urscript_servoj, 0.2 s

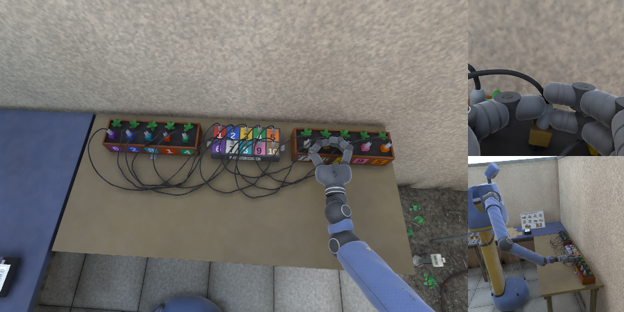R joints 20 58 -65 81 44 -8 148, 847 -596 126, 100 -5 -7, -4 -99 16, 0, tips 0 -12 158, 15 7 159, -15 14 162. Torso joints 926. Base. Camera 423 -278 927, 40 2 -91, 2 -100 -1
servoj([0.3528, 1.0206, -1.1283, 1.4089, 0.7679, -0.1424, 2.5796])
rq_move(255)
set_thumb([0.000, -0.012, 0.158])
set_index([0.015, 0.007, 0.159])
set_middle([-0.015, 0.014, 0.162])
set_torso([0.926])
set_base([0.000, 0.000, 0.0000])

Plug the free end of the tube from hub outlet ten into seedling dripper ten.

servoj([0.3492, 1.0197, -1.1274, 1.4072, 0.7666, -0.1398, 2.5793])
rq_move(217)
set_thumb([0.000, -0.027, 0.159])
set_index([0.015, 0.026, 0.160])
set_middle([-0.015, 0.026, 0.160])
set_base([0.000, 0.000, -0.0004])
